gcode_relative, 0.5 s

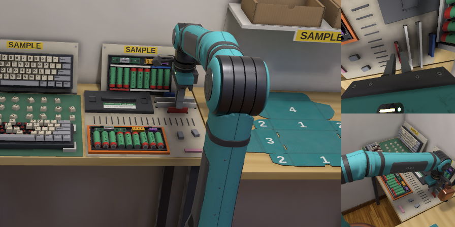R 562 -206 37, 0 0 -100, 93 -36 0, 14. Camera -721 670 917, 72 -47 -51, -49 -86 12

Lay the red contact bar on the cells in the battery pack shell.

G91 G1 X0.2 Y-0.5 Z-10.1
